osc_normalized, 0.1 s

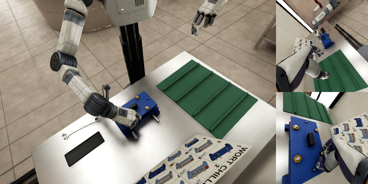R 589 -189 83, 0 -1 -100, 34 94 -1, 13, tips 18 27 106, 18 67 107, 7 44 73, -10 41 65, -22 40 57. L 388 243 347, 0 0 -100, -37 93 0, 70, tips 15 -5 125, 24 -89 125, 6 -89 125, -10 -40 66, -22 -40 59. Base. Camera 898 -171 745, -57 9 -82, 29 95 -10

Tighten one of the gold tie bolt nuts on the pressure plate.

[-0.001, 0.004, -0.002, -0.002, -0.005, 0.336, 0.72, 0.000, 0.000, 0.000, 0.000, 0.000, 0.000, 0.000, 0.000, 0.000, 0.000, 0.000, 0.000, -0.001, -0.001, 0.010, 0.000, 0.000, 0.000, 0.000, 0.000, 0.000, -0.46, 0.000, 0.000, 0.000, 0.000, 0.000, 0.000, 0.000, 0.000, 0.000, 0.000, 0.000, 0.000, 0.000, 0.000, 0.000, 0.000, 0.000, 0.000]
